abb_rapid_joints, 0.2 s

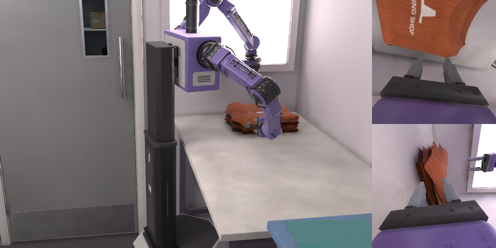R joints 46 69 80 108 18 -41 -47, 356 -124 79, 18 96 -22, 4 21 98, 44. L joints 150 -8 6 111 17 -44 96, 469 182 231, 0 1 -100, -98 19 0, 50. Torso joints 836. Base. Camera -668 -1877 744, 33 89 -31, 94 -34 1
T_ROB_R: MoveAbsJ [45.7,69.3,80.2,107.9,18.1,-41.1,-46.7], vmax, fine, tool0;
T_ROB_R: g_MoveTo 43.8;
T_ROB_L: MoveAbsJ [149.7,-7.9,6.2,111.0,16.8,-44.3,95.8], vmax, fine, tool0;
T_ROB_L: g_MoveTo 50.1;
Set_torso [836.3];
Set_base [0.0,0.0,0.0];

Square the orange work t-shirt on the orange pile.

T_ROB_R: MoveAbsJ [44.8,68.2,80.9,107.5,17.9,-40.1,-47.3], vmax, fine, tool0;
Set_base [0.2,0.0,0.0];
